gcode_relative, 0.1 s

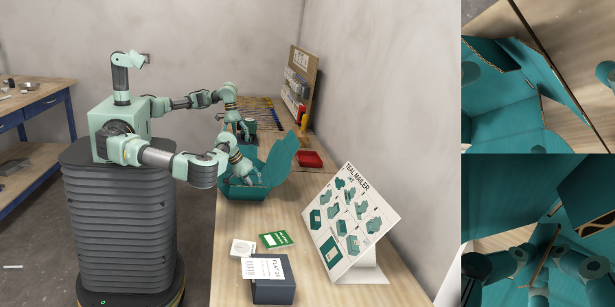R 590 -111 61, 60 -4 -80, 3 100 -3, 0, tips 0 -9 147, 4 4 145, -6 4 145. L 505 198 149, 20 -22 -96, 4 98 -22, 109, tips 0 62 147, 54 -32 147, -54 -31 146. Base. Camera 422 -1215 721, 4 91 -42, 100 -2 6

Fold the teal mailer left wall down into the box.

T1 G91 G1 X0.0 Y0.0 Z0.0 A0.0 B0.0 C0.0 S18.9
T2 G91 G1 X-4.9 Y16.0 Z-13.4 A-2.7 B-2.9 C0.0 S109.2
